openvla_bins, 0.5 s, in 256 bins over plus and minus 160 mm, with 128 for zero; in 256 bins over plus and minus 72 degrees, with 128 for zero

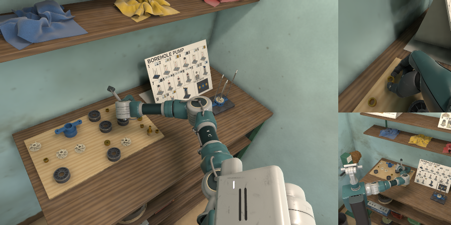R -253 -42 1168, -60 20 78, 60 -53 60, 5, tips 15 32 125, 16 60 125, 7 44 67, -10 41 60, -21 40 54. Base. Camera 886, 12 -68 -72

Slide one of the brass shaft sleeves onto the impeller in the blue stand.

205 108 87 128 133 134 0 129 131 127 129 124 127 128 128 126 128 129 126 128 129 126 128 128 128
